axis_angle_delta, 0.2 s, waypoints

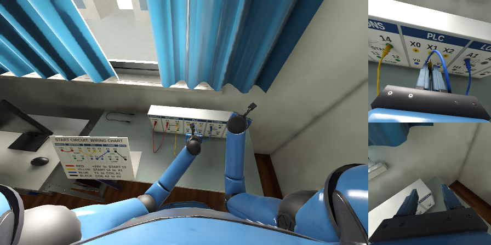R 542 -350 303, 63 -52 -58, -64 -77 0, 60. L 565 -95 147, 80 -14 -58, -17 -99 0, 11. Base. Camera 105 -4 847, 61 -3 -79, -5 -100 0

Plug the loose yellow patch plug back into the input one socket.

right position: 0.0 0.0 0.0; rotation: -0.16 -0.11 0.98 0.4
left position: 1.0 -0.1 0.0; rotation: 0.04 -0.37 -0.93 0.1; gripper: 0.0
base: 0.0 0.0 0.0
